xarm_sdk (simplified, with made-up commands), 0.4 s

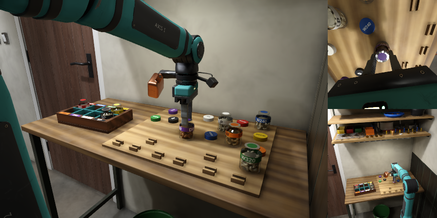R 550 -58 76, 0 0 -100, -100 -10 0, 35. Camera -64 -295 331, 84 44 -31, 46 -89 -2
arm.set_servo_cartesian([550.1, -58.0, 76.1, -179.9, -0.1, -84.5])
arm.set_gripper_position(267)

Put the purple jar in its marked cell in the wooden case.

arm.set_servo_cartesian([550.1, -52.4, 126.7, -180.0, -0.1, -84.5])
arm.set_gripper_position(190)
